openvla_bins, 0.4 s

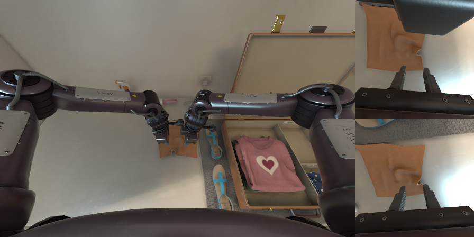R 46 106 689, -14 53 84, 0 85 -53, 37. L -54 105 689, 14 53 84, 0 85 -53, 37. Base. Head 0 52. Camera 794, 0 -62 -79

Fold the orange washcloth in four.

128 149 154 128 128 128 86 128 149 154 128 128 128 85 128 128 128 128 128
